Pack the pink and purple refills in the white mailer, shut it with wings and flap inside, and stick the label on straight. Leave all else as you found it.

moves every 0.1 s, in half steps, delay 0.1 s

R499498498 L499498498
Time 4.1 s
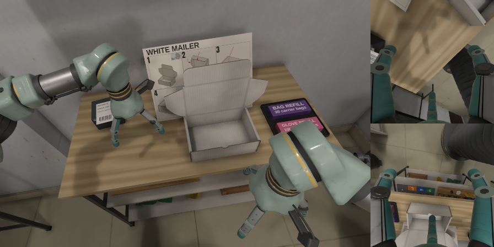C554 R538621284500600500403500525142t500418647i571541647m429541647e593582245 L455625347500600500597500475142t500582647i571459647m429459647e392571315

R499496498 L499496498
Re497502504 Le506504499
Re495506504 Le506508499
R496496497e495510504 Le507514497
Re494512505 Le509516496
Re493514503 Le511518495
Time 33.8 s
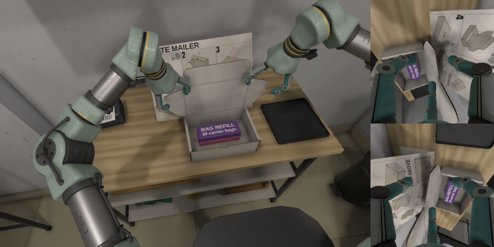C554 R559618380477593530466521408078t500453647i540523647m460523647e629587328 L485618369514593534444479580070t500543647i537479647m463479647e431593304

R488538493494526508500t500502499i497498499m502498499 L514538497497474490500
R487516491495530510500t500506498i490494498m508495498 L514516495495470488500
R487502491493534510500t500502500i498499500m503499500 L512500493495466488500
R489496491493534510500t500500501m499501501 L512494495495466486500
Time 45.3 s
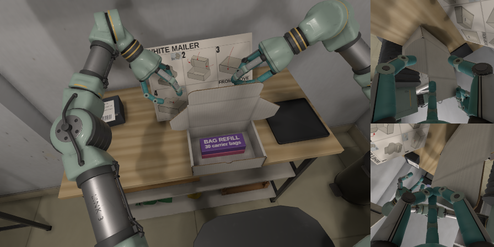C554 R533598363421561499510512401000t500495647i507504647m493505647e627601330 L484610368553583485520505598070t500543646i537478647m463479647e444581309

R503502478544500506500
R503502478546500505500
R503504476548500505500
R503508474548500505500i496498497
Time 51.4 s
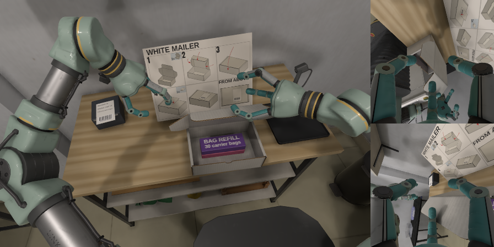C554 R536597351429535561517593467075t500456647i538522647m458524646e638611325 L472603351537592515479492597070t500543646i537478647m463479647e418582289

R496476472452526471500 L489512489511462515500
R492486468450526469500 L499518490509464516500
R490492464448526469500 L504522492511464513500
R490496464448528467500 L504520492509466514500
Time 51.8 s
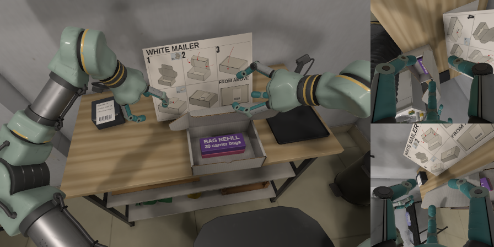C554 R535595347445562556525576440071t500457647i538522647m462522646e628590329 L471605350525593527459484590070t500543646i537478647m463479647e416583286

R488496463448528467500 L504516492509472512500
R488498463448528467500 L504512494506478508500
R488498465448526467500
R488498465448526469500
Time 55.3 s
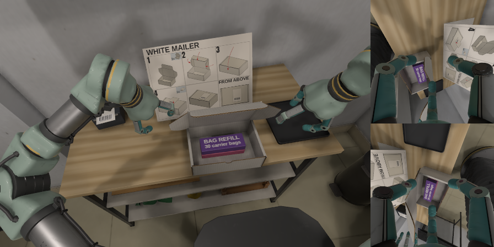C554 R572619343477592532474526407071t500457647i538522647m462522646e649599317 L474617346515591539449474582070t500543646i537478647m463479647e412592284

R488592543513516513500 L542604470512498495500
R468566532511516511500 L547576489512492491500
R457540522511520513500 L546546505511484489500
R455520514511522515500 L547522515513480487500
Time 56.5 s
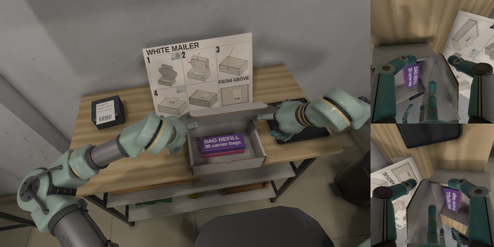C554 R562636353472581552438526426071t500457647i538522647m462522646e642615322 L490636347517581556425474561070t500543646i537478647m463479647e417608291

R488498501497518510500e486498509 L510498503499482490500
R492496504492516506500e490490509 L508496506495484490500
R492494506486512505500 L506494506490486493500
R494492508482512503500 L505492510484488493500
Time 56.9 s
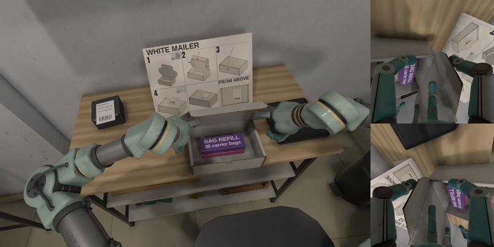C554 R560636354473581552430521432071t500457647i538522647m462522646e640614323 L491636348516581556418479553070t500543646i537478647m463479647e419609293

R494490508480510503500 L505490510482490493500
R496490508482510503500 L503490510482490493500
R496490508482510503500 L503490510482490493500
R494490508482510503500 L503492510482488493500
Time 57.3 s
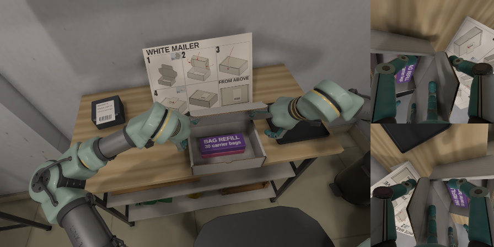C554 R559635356475586545425512435071t500457647i538522647m462522646e638612325 L492635349516586549414488550070t500543646i537478647m463479647e421607296

R495490510480512503500 L503492510482488493500
R495492510480512503500 L503492510482488493500
R495492510480510505500 L503490512482490493500m499500500
R495492518482508505500 L501490520484492495500
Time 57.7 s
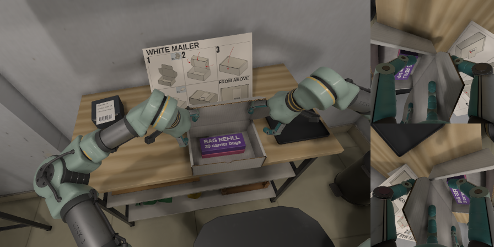C554 R558634357476590537421504439071t500457647i538522647m462522646e635611326 L492635351517590540411496545070t500543646i537478647m463479647e424605298

R496492530486508503500 L500492532488494495500
R494494544 L496494544492494496500
R495496552 L497498552
R493498556 L495498556
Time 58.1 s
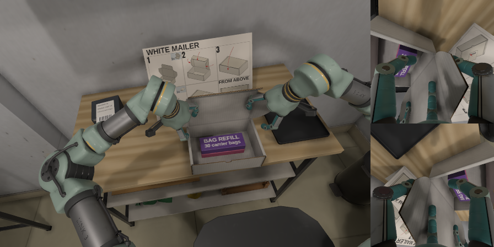C554 R558634362476592531419498442071t500457647i538522647m463522646e632610328 L492634356518592534409502542070t500543646i537478647m463478647e427604301

R495498558 L495498556m498500500
R495498556 L495496556
R495498552 L495496552
R496498536 L496496536
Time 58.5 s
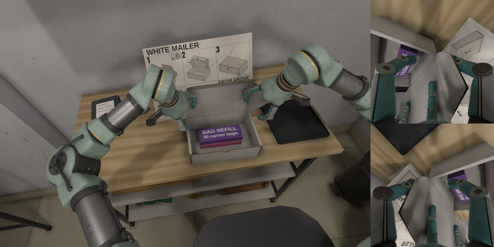C554 R557634372476592531419498442071t500457647i538522647m463522646e629609329 L491634366518592534409503541070t500543646i537478647m463478647e431604304

hold
hold
hold
hold
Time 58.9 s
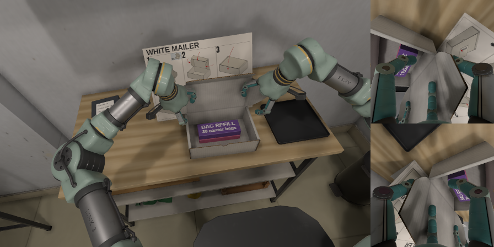C554 R556634376476592531419498442071t500457647i538522647m463522646e628609330 L491634370518592534409502541071t500543646i537478647m462478647e432603305

L500498498
R500496498
R498496498 Lm500501500
L498498498
hold
Rm500500501
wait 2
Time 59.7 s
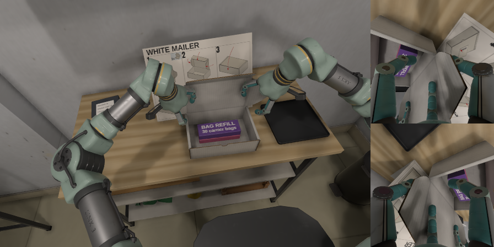C554 R556634376476592531419498442071t500457647i538522647m463522647e628609330 L491634370518592534409502541071t500543646i537478647m462478647e431603304

R498498492500508502500 L504498496502492500500
R493498488502516502500 L508498492502484498500
R491498484502524504500e496496502 L511498487504476498500m500501500
R489498483504528504500e496492502 L513498487504474496500
R491498482504530506500e496486502 L513498487506472496500
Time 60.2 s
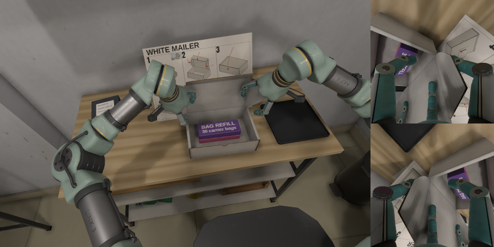C554 R555634375478591534414497449071t500457647i538522647m463522647e627609330 L491634369516592537406503533070t500543646i537478647m463479647e432604305

R489496485506530508500m500500499e502486500 L513498487508472494500
R491496486507528510500e500488500 L513496489510474491500t500499501
R491496488509526512500e506490498 L514496491512474491500
R489496489509526512500e502496500 L512496491511474489500e504510502
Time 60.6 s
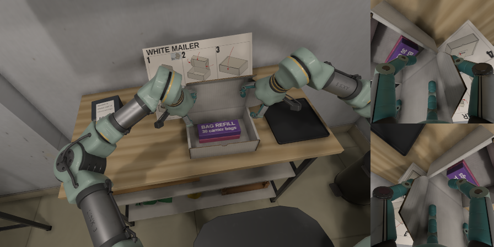C554 R553634373480589540407495464070t500457647i538522647m464522646e628606330 L493634367513589543402505519070t500544647i537478647m464479647e432606305

R489496489511526511500e500494500 L512498491511474489500m498500500
R487496491509526512500t500501499m498500500e498492502 L514496493509474489500e500500500
R485496491507528512500e494484504 L516496493510472491500t500498499e504490504
R485496491505528510500e486478507 L518496493508472492500m497499499e509476510
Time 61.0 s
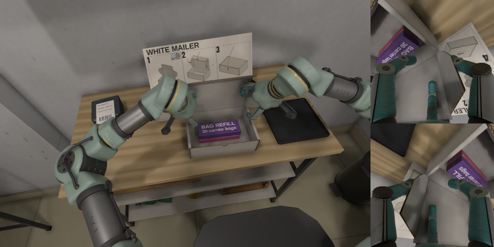C554 R552633372481586548403491477070t500456647i538522647m464522646e628605330 L495634367511586550401510505069t500544647i537478647m464479647e432606305

R481496489505528510500t500502500e480480507 L522496493506472492500e511476509
R473494483499520512500m497500501e476494509 L531494488499480488500m496499500e517478511
R463492478493512516500 L541490486495488484500e519488513
R459490478487498515500 L543490488491502482500
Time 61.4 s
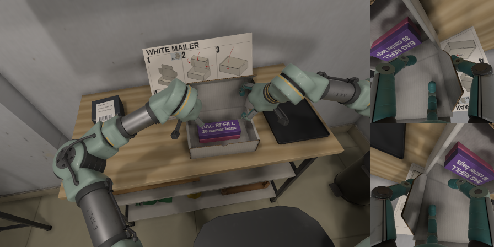C554 R548633370482584552402485491071t500456647i538522647m463521647e625602331 L499633366508584554402515491070t500544647i537478647m463479646e433602306

R461490482485488513500t500503500 L542490492489512485500t500497500
R467492488486478507500t500504500m501500500 L534492494487522489500t500496500m501500501
R473494491488474503500 L528494496488526495500m502500500
R480496493492472500500t500505499m501500499 L522496497490528499500t500496499
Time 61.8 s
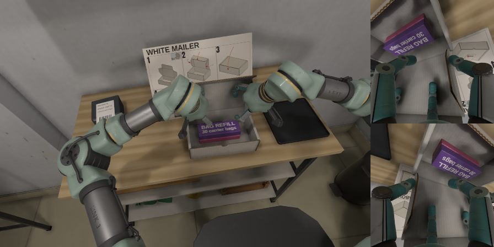C554 R542632367474586543403478487072t500456647i538522647m462522647e623604332 L506632364518586547403522496072t500544647i537478647m461478647e435603307

R482496493496472498500 L520496495496528500500t500496499
R486496493500472498500 L518496495500526502500t500496499
R486496493504476500500 L516498495502524502500
R492496494504484500500 L510498495502516502500
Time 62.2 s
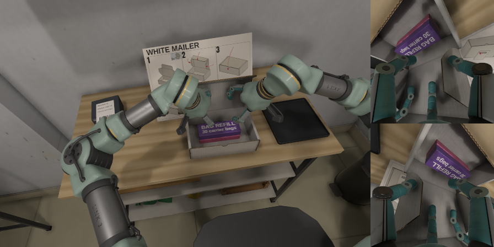C554 R539632367469588537406478472070t500457646i538522647m463521646e622605332 L509632364524588542403522510070t500543646i537478647m463478646e436603308

hold
Lt500496500
hold
Lt500497500
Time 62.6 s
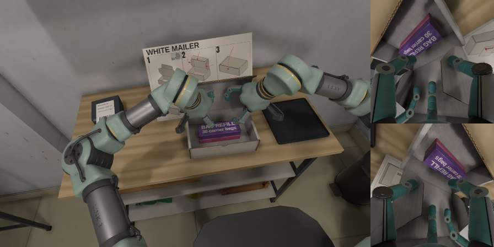C554 R538632366467587536408479467070t500457646i538522647m463521646e622605332 L510632364526587541404521516070t500542646i537478647m463478646e436604308

hold
Rt500501500i496498500m503498500
R508498498500508500500t500500501i489494499m510494500 L494498498502492498500
R516500499502518502500t500500501m510494500 L488498499504482498500
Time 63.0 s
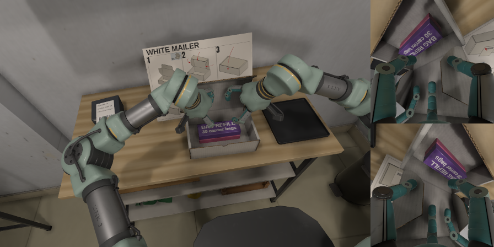C554 R538632366467587536408478468065t500457647i534520647m466520646e622605332 L510632364526587541404521515069t500542647i537478647m463478646e436604308

R526500503504530502500t500501500i489494500m510494500 L482498499506470498500t500499499
R534502504506536502500t500504499i498499499m502499499 L476498497506464500500
R546502505510536499500t500513497i490494496m510495496 L468498498508462504500
R558502503512532495500t500522494i481488490m519489490 L458498494510466507500
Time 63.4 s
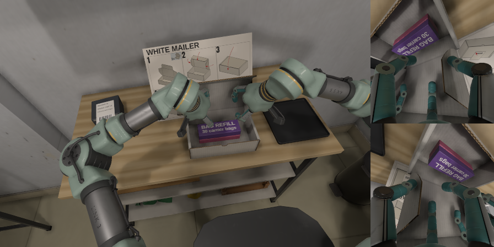C554 R544633367473586544404478484048t500461646i524514645m475514645e625605331 L506632364518586548402522498069t500542646i537478647m463478646e435603307

R572498492513516489500t500525491i475485485m525485485 L445498475513480513500t500500501
R581492476511498487500t500517494i482490490m518490490 L437494449511498515500
R575484450505478488500t500516495i485492493m515492494 L439488415509516514500t500501501
R562476427502464492500t500508499i492497499m508497499 L448482393507528510500t500501500
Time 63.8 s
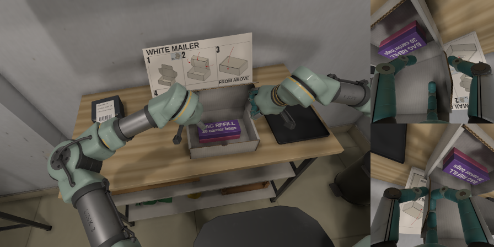C554 R556632365480584551402485486003t500484640i506501636m494503636e634603327 L496632358509583554401515494069t500542647i537478647m463478646e428601302

R548468417498456494500t500502501i497500502m503499502 L459476404504538508500
R540466422500452496500t500498503i500503505m499500504 L462472434504544506500
R533464448506452496500t500500503m500500504 L466470468502548506500
R529464474512454495500t500507500i492497498m508495498 L467470488502548504500
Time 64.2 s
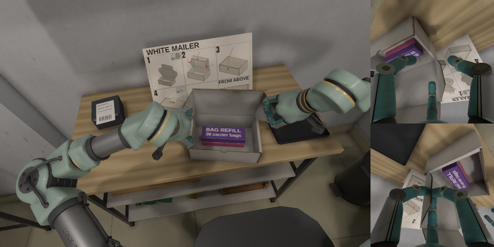C554 R563627353470584545408488462005t500484643i507503642m492505642e646602320 L490628346518582554402511517070t500543647i537478647m463478646e417601291

R524464495516454497500t500510495i492496492m509494491 L468470496502548504500
R522464503518454497500t500511496i487493493m513492492 L468468498504548504500
R520462505520454497500t500506499i492496498m508495497 L468468498504550504500
R520462505520456497500t500502501i495498501m505497500 L468468498506550506500
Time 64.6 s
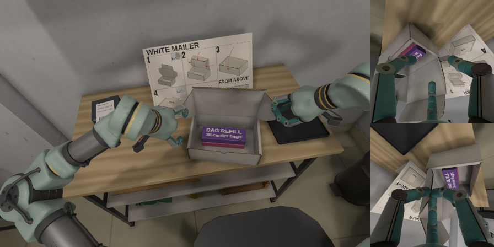C554 R566622353461581543421494439001t500488644i505502642m494504643e653602315 L485624345530582548410508543070t500543647i537478647m463478646e411601284

R520460503520456497500t500501500i498500500m503498500 L468468498504550506500
R522462505520456497500t500500499i499500500m501499500 L468468498504548506500
R522462505520456497500t500501500i499500500 L470468500504548504500
R522462505520456497500t500500501i499501500m500499500 L472470500504548504500
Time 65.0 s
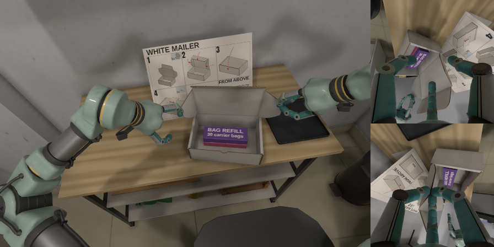C554 R569616354452577541439504421003t500487645i506503645m493504645e658602310 L480619345540582540425505566070t500543647i537478647m463478646e408600280

R520464505520456497500t500496502i509506502m492505502 L474472503504548504500
R516464505522456497500t500487501i516510502m485509501 L480474509504548506500
R510470505520462499500 L489480513504542504500
R504480502514476499500t500492500
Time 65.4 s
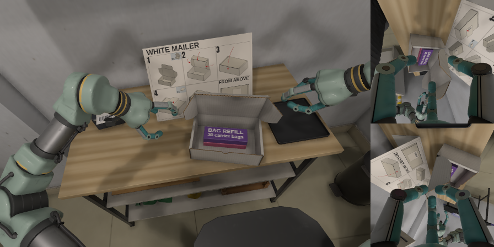C554 R572610355443574537460515410028t500477646i519510646m482510646e661601307 L477615346548582530445501583070t500543647i537478647m463478646e409598280

R502490500 L500494504
hold
hold
hold
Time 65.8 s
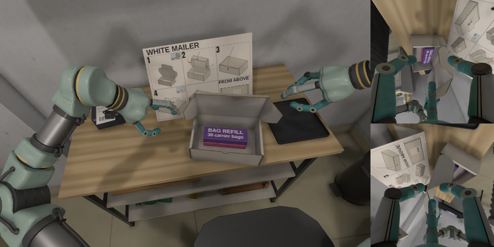C554 R572609355442572537464517408035t500474646i522512647m478513646e661602306 L477614347549582528450501586070t500543647i537478647m463478646e409598281

R498490498508492500500 L500494504502512502500
R496484500516484501500 L503490510502524502500
R490474503526476503500 L503488520504536504500
R486470503532472504500 L505486524504542504500
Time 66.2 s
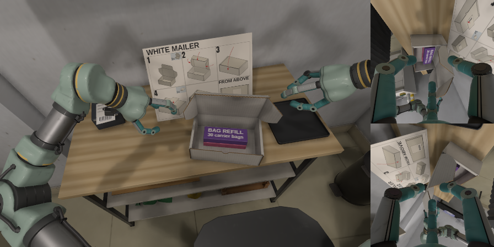C554 R571608355439570537470524407035t500474646i522512647m478513646e662602306 L477613348551582524459500591070t500543647i537478647m463478646e411596283

R482468503536470504500 L506486530504546506500
R480466501538470504500 L508484530504548506500
R478468501538470504500 L508484530504548506500
R478466501538470506500 L508484530504548506500
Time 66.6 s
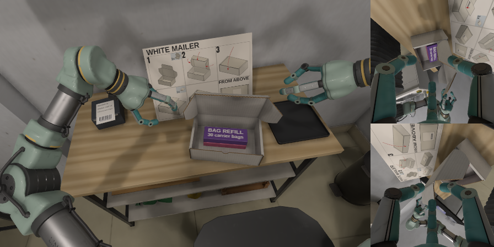C554 R568602356431560540485542410036t500474646i522513647m478513646e662604306 L478611353554584512484497599070t500543647i537478647m463478646e417592290

R476466501538468506500 L506484530504548504500
R476466503538468506500 L508486532504548504500
R474466503538470504500 L512490537504548504500
R468470504536472504500 L518494545504544506500
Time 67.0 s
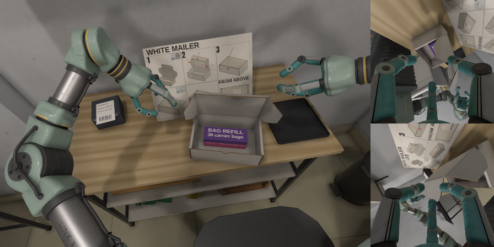C554 R564597357422550539499560420036t500474646i522513647m478513646e661606306 L479610358553585499511495599070t500543647i537478647m463478646e426586297

R442480505530478504500 L527502551504530504500
R416494505520484503500 L531508548
R406504503 L524510533
R414506501 L511506517
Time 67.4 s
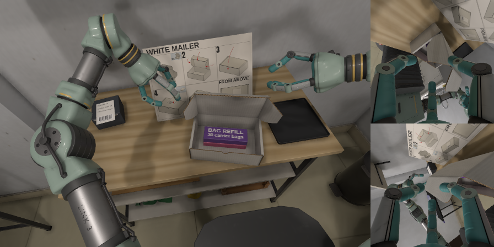C554 R553595358418544536506570429036t500474646i522513647m478513646e655608313 L484611366551585493524494597070t500543647i537478647m463478646e437582305

R444504499
hold
R492498496
hold
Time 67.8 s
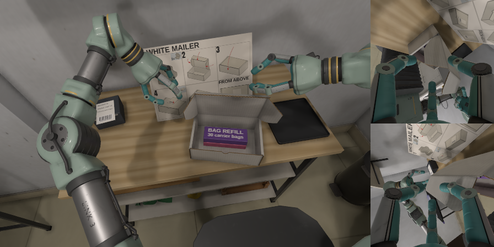C554 R546596358418544536506571430036t500474646i522513647m478513646e650608317 L484611367551585493524493597070t500543647i537478647m463478646e438582306

hold
hold
R499484478504506506500
R498470458509512510500
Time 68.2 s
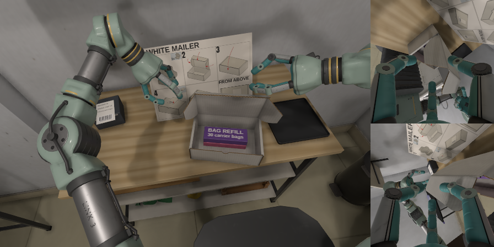C554 R546596358418543537506571430036t500474646i522513647m478513646e650608317 L484611368551585493524493597070t500543647i537478647m463478646e438582306

R499458438513520513500
R498460428515522515500
R498488426511518511500
R498520428506510508500
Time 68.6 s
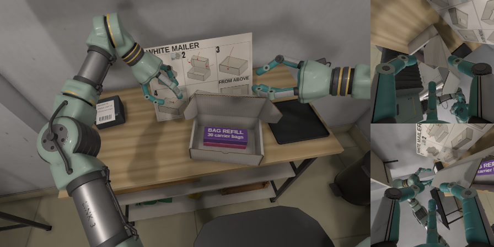C554 R546590348420534549492576435036t500474646i522513647m478513646e653606315 L484611367551585493524493597070t500543647i537478647m463478646e438582306

R497546450
R499552474
R498538492
hold
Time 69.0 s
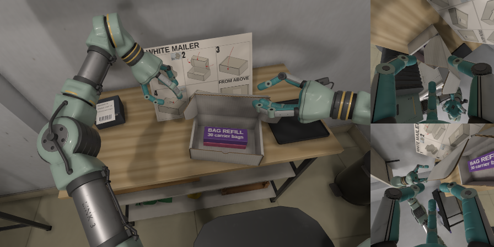C554 R546598342420532551490576436036t500474646i522513647m478513646e654611313 L484611367551586493524493597070t500543647i537478647m463478646e438582306

hold
hold
hold
R495508510500502500500t500505500i495498500m504498500e498504502
R489516523498502500500
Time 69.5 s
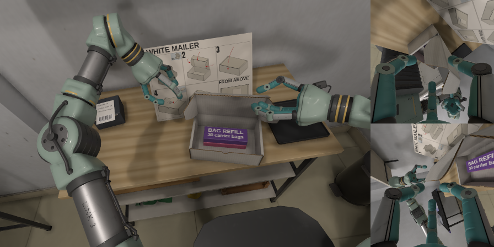C554 R545599342420532550490576436035t500474646i522512647m478513646e655611313 L484611367551585493524493597070t500543647i537478647m463478646e438582306

R486524533t500505500i495498500 L500498496
R484526535t500505500i495497500m504498500
R484524533t500505500i496497500
R483520527t500505500i495497500m504498500
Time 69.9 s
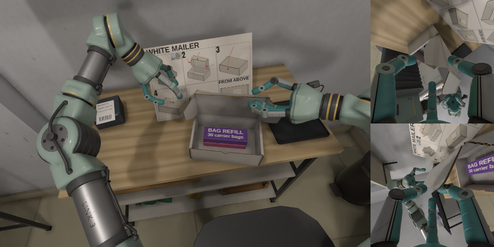C554 R543602348420533551490576435023t500481646i516510647m482510646e653614314 L484611367551585493524493597070t500543647i537478647m463478646e438582306

R489514517t500505500i495497500m504498500
Rt500505500i495497500m504498500
Rt500505500i495497499m504498500
Rt500505500i495497499m504498500
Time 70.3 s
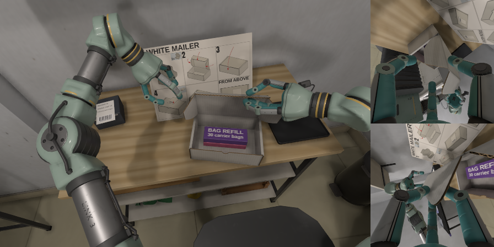C554 R542605351420533551490575435011t500487647i511506647m487508646e651616315 L484611367551585493524493597070t500543647i537478647m463478646e438582306

Rt500503500i495497500m504497500
Rt500499500i500499500m504497500
Ri501500499m504497500
Rm505497500
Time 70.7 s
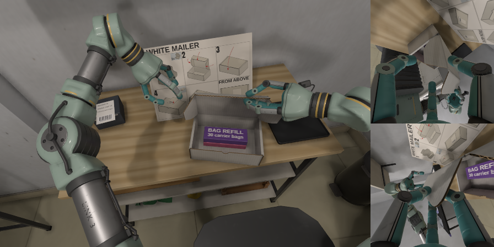C554 R542605351420533551490576435006t500488647i508505647m491506647e651616315 L484611367551586493524493597070t500543647i537478647m463478646e438582306

Rm505497500
Rt500506497i493496497m506496496
Rt500516492i482489489m517490487
Rt500524485i473484478m526484476
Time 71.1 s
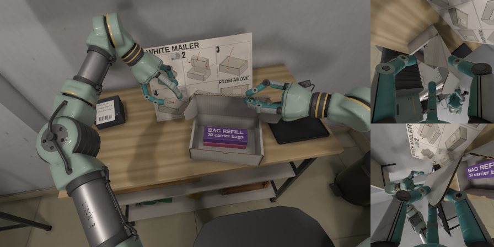C554 R542605351420533551490576435002t500489647i507504646m494504647e651616315 L484611367551585493524493597070t500543647i537478647m463478646e438582306

R500498498504500500500t500525484i472484476m528483474
R500500500512498499500
R500502500522498497500
R498504500528496496500
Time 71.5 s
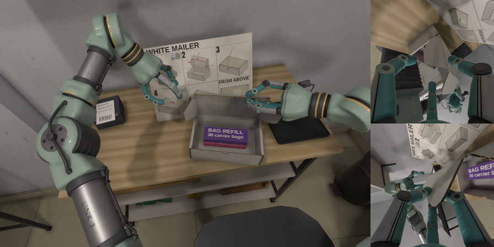C554 R541605351420531551490578438000t500491646i505504645m495503646e652617315 L484611367551585493524493597070t500543647i537478647m463478646e438582306

R498506500530496496500
R496506502530496496500
R496508504530496496500
R494510506532494496500
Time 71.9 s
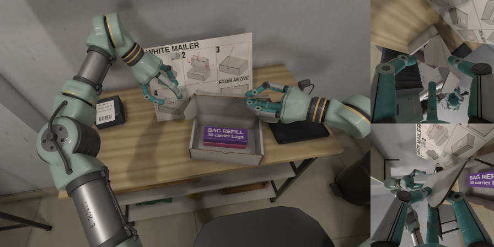C554 R541606352420524554493587451000t500491646i505504645m495503646e652620313 L484611367551586493524493597070t500543647i537478647m463478646e438582306

R494512506530490496500
R495514510530488498500
R495516512528488498500
R493518516528486498500
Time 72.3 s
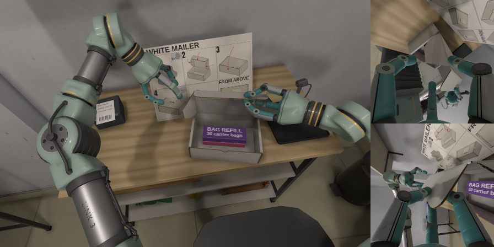C554 R541608353417517554497594466000t500491646i505504645m495503646e654624311 L484611367551586493524493597070t500543647i537478647m463478646e438582306

R491520519528486498500e505518490
R493522520528486500500e503516490
R493522520528488500500e504514492
R493522520528488500500
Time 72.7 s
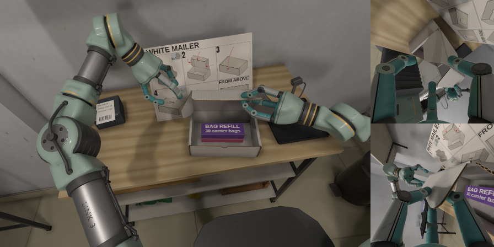C554 R539611356413509549500598481000t500490646i505504645m495503646e655627309 L484611367551585493524493597070t500543647i537478647m463478646e438582306

R493520520528488500500
R493522520530490502500
R495520518530492502500
R493522516530492502500
